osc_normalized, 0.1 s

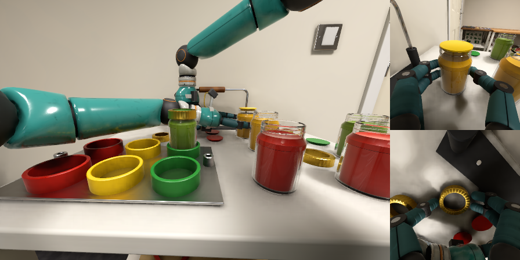R 625 -151 813, 0 0 -100, 35 -94 0, 58, tips 0 -38 138, 12 37 137, -12 36 137. L 513 -302 847, -16 -97 -17, -99 17 0, 51, tips 0 33 144, 12 -34 146, -12 -34 146. Base. Camera 180 -30 927, 92 -31 -25, -32 -95 0

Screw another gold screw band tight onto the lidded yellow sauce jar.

[0.000, 0.000, -0.013, 0.000, 0.000, 0.000, 0.17, 0.000, 0.005, -0.006, 0.000, -0.013, -0.014, 0.000, -0.012, -0.016, 0.000, 0.000, 0.000, 0.000, 0.000, 0.000, 0.43, 0.000, 0.000, 0.000, 0.000, 0.000, 0.000, 0.000, 0.000, 0.000, 0.000, 0.000, 0.000]
